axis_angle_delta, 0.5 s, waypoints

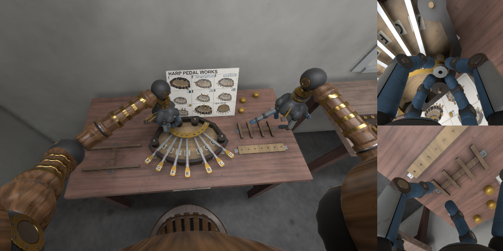R 549 -499 199, 0 0 -100, 100 3 0, 38, tips 0 -29 179, 143 0 160, 0 28 179, -146 0 158. L 623 68 115, 0 -1 -100, 12 99 -1, 33, tips 0 26 179, 27 0 179, 0 -26 179, -27 0 179. Base. Head -4 58. Camera 105 -8 934, 52 -4 -85, -8 -100 0

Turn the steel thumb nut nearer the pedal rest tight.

right position: 0.0 0.0 0.0; gripper: 3.8; thumb: 0.0 0.0 0.0; index: 0.4 0.0 -0.4; middle: 0.0 0.0 0.0; ring: 0.1 0.0 0.0
left position: 0.0 0.0 0.0; rotation: 0.12 0.00 0.99 4.6; gripper: 2.4; thumb: 0.0 -0.5 0.0; index: -0.5 0.0 0.0; middle: 0.0 0.5 0.0; ring: 0.6 0.0 0.0
base: 0.0 0.0 0.0
